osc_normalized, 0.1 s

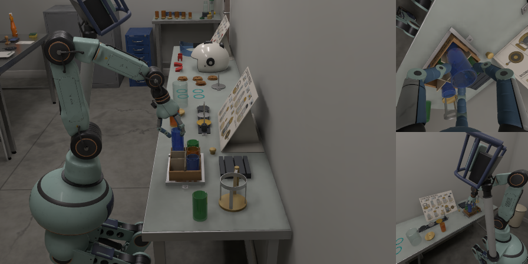R 328 39 147, 31 3 -95, 94 11 31, 48, tips 0 -32 145, 28 16 146, -28 15 146. Base. Camera 291 -1430 878, 8 89 -45, 100 -9 -1

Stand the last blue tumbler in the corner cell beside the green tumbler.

[0.000, 0.000, -0.069, 0.000, 0.000, 0.000, 0.53, 0.000, 0.000, 0.000, 0.000, 0.000, 0.000, 0.000, 0.000, 0.000, 0.000, 0.000, 0.000]
